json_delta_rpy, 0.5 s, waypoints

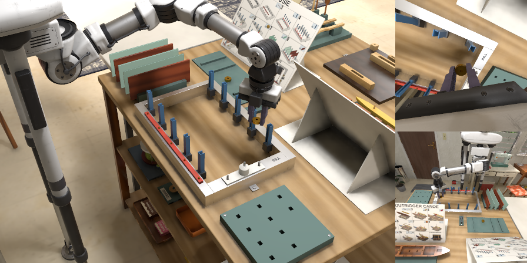R 684 -386 156, 0 1 -100, 56 -83 -1, 25. Base. Camera 12 -1184 992, 38 65 -65, 86 -51 0

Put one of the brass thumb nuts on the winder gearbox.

{"arm": {"position": {"x": -40.7, "y": -78.3, "z": -51.8}, "rotation": {"roll": 0.1, "pitch": -0.3, "yaw": 29.3}, "grip": 0.00}, "base": {"forward": 0.0, "left": -0.1, "turn_left": 0.0}}
